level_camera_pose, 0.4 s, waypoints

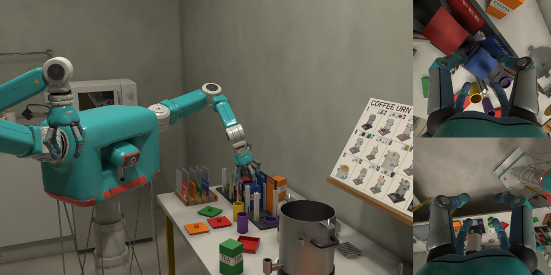R -377 306 1108, 0 100 0, 57 0 82, 60, tips 0 -37 123, 36 0 123, 0 36 123, -36 0 123. L 173 631 1800, 29 95 11, 89 -31 33, 69, tips 0 42 123, 41 0 123, 0 -41 123, -41 0 123. Base. Camera 784, -1 24 97, 100 2 0
R406576527500600500557500582060t500500500i500500500m500500500r500500500 L543658700529595511589469533069t500500500i500500500m500500500r500500500 B500500500

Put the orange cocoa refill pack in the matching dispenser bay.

L555644709525596515582471549072t500501500i502500500m500499500r498500500
